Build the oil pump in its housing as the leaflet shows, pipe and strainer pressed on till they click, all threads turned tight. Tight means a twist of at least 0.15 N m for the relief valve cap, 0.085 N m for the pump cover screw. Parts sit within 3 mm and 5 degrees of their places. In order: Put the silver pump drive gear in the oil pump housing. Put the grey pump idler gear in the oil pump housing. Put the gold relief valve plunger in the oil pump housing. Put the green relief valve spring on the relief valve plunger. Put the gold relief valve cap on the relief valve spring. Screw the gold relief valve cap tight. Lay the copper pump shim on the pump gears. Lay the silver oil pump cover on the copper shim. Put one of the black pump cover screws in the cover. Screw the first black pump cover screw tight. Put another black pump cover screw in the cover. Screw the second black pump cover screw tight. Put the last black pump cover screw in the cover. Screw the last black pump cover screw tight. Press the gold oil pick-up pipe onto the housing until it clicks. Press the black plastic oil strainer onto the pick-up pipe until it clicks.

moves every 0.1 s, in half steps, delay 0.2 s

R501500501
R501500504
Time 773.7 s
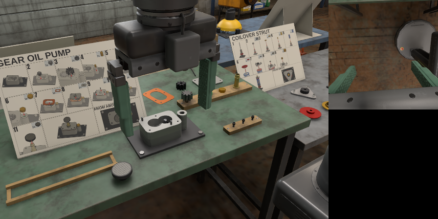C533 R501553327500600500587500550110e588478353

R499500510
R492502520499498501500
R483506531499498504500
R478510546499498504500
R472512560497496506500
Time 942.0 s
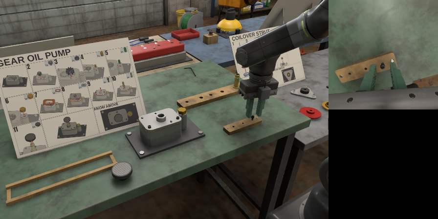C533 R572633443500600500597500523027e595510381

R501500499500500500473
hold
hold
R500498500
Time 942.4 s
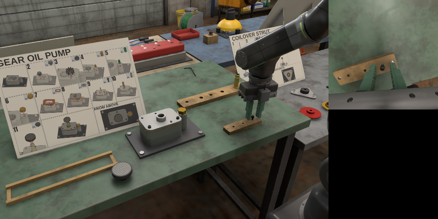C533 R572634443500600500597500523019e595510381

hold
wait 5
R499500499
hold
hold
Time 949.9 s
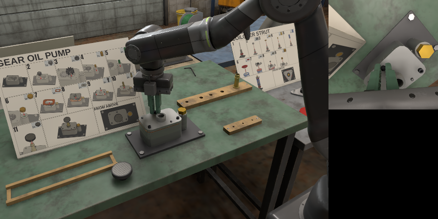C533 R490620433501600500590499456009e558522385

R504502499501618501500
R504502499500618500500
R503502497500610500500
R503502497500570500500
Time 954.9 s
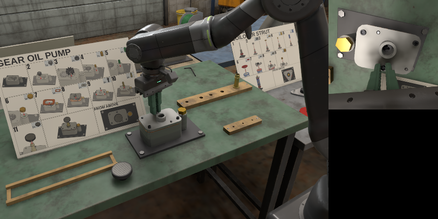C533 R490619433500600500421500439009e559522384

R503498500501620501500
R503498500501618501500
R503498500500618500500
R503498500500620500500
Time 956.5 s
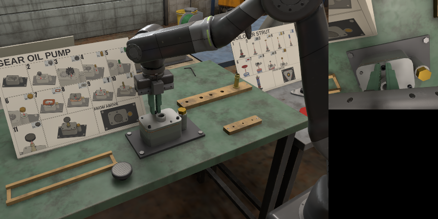C533 R490620433500600500599500513009e559522384

R503498497500620500500
R504498499500620500500
R504498499500620500500
R504498499500620500500
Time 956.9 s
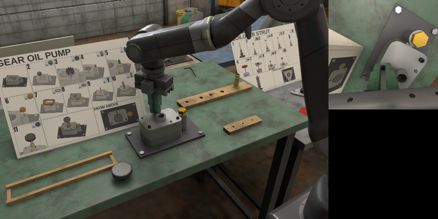C533 R490620433500600500572500431009e559522384

R503498497500618500500
R503498497500610500500
R501498499500570500500
R501498499500526500500
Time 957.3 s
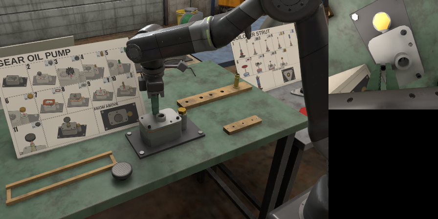C533 R490620433500600500504500400009e559522384

hold
hold
R503498500500500500510
R503498500500500500508
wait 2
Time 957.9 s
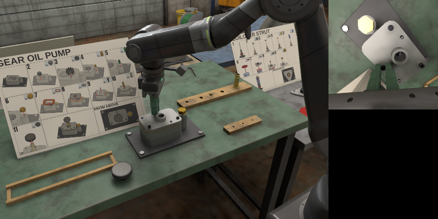C533 R490620433501600500483500402009e559522385

R503498497500492500500
R503498497500450500500
R503498500500406500500
R503498500499386501500
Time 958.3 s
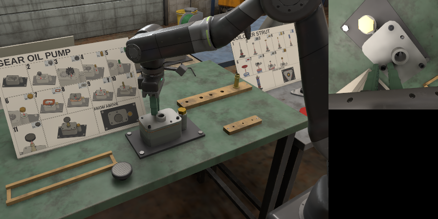C533 R490620433501600500489500401017e559522384

R503498500499382501500
R503498500500380500500
R501498499500380500500
R501498499500380500500
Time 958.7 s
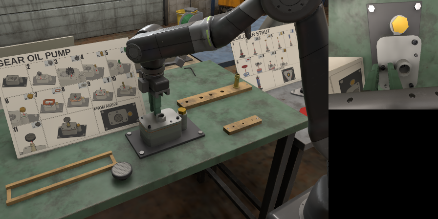C533 R490620433500600500567500426017e559522384

R503498500500380500500
R503498500500380500500
R503498500500380500500
R503498500500380500500
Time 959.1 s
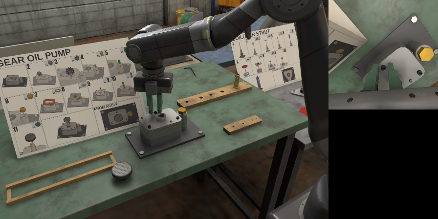C533 R490620433500600500600500495017e559522384

R503498500499380499500
R501498499499380499500
R501500499500380500500
R504498499500380500500
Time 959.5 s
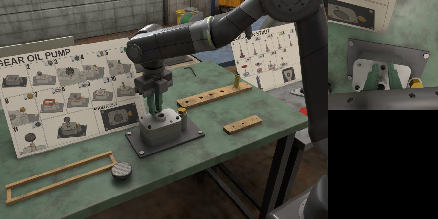C533 R490620433501600500567500574017e559522384

R504498499500380500500
R503498500500380500500
R501498499500380500500
R501498499500380500500
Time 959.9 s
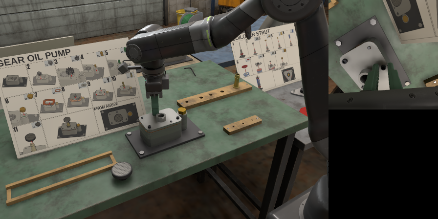C533 R490620433500600500484500599017e559522384

R503498500500380500500
R503498500500382500500
R503498500500382500500
R501498499500380500500
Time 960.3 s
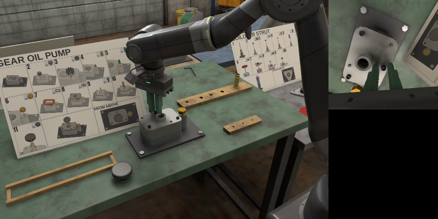C533 R490620433500600500408500540017e559522384

R503498500500380500500
R503498500500380500500
R503498500499388499483
R501498499500430500500
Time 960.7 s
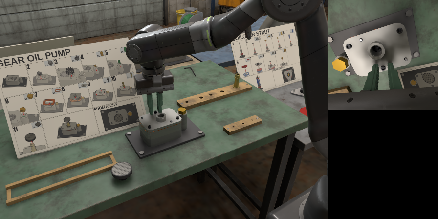C533 R490620433500600500411500454017e559522384

R501498499499474501500
R504498499
R504498499500500500500
hold
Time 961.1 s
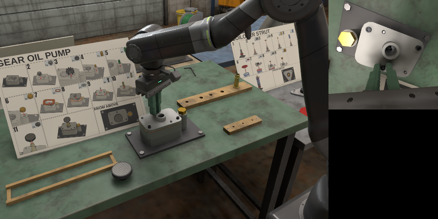C533 R490620433500600500439500421009e559522385

R504498499500508500500
R503498500500550500500
R503498500500596500500
R503498500500616500500
R504498499500618500500
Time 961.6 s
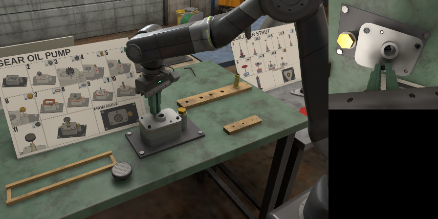C533 R490620433500600500421500439009e559522385

R504498499500620500500
R504498499500620500500
R504498499500620500500
R504498499501620499500
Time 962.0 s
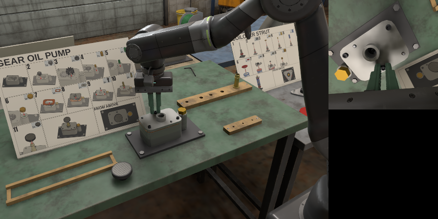C533 R490620433500600500403500523009e559522385

R504498499501620499500
R504498499500620500500
R504498499500620500500
R504498499500620500500
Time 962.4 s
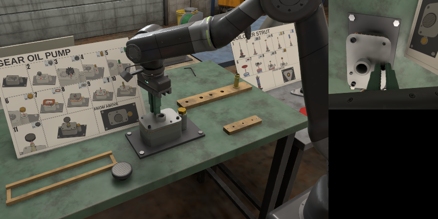C533 R490620433500600500456500590009e559522384

R504498499500618500500
R504498499500620500500
R504498499500620500500
R504498499500620500500
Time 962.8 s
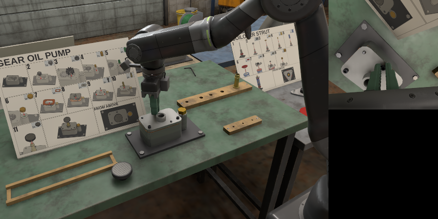C533 R490620433500600500542500591009e559522384

R504498499500620500500
R504498499500620500500
R504498499500620500500
R504498499500620500500
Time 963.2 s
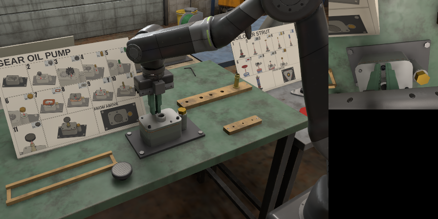C533 R490620433500600500594500534009e559522384

R504498499500620500500
R503498497500618500500
R503498497500618500500
R504498499500620500500
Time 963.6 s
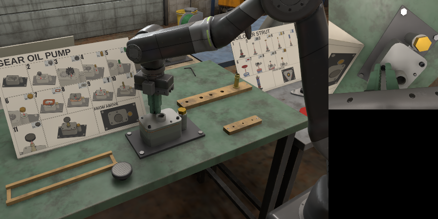C533 R490620433500600500579500439009e559522384

R504498499500620500500
R504498499500612500500
R504498499500570500500
R504498499500526500500
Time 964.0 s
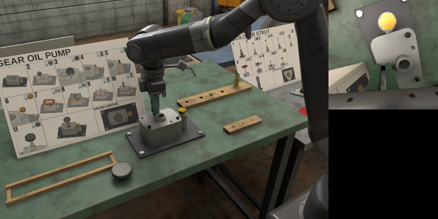C533 R490620433500600500514500401009e559522384

hold
hold
R503498497500498500510
R503498497500498500508
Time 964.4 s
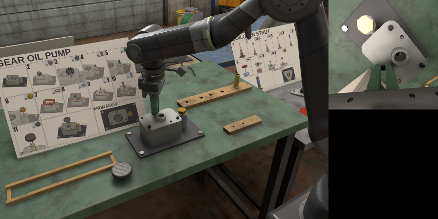C533 R490620433500600500482500402009e559522384

hold
hold
R501498501500492500500
R501498501500450500500
R503498500500406500500
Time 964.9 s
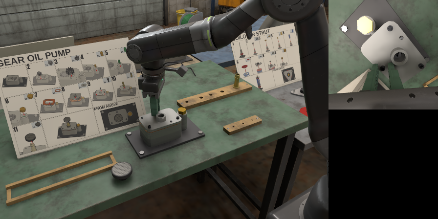C533 R490620433500600500483500401017e559522384

R504498499500384500500
R503498500500380500500
R501498499500380500500
R501498499500382500500
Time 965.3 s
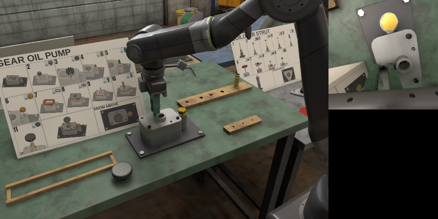C533 R490620433500600500549500413017e559522384

R503498500500380500500
R503498500500380500500
R503498500500380500500
R501498499499380499500
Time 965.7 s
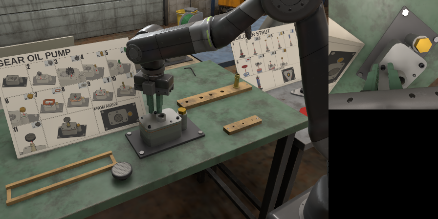C533 R490620433500600500599500484017e559522384

R503498500499380499500
R503498500500380500500
R504498499500380500500
R503498497500380500500
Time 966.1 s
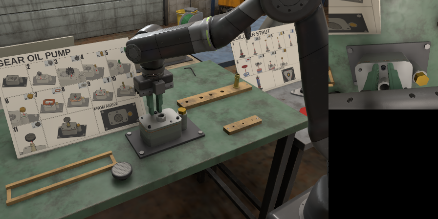C533 R490620433501600500575500567017e559522385

R501498499500382500500
R503498500500380500500
R503498500500380500500
R503498500500380500500
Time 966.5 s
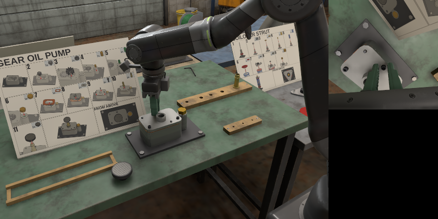C533 R490620433500600500496500600017e559522384

R501498499500380500500
R503498500500380500500
R503498500500380500500
R503498500500380500500
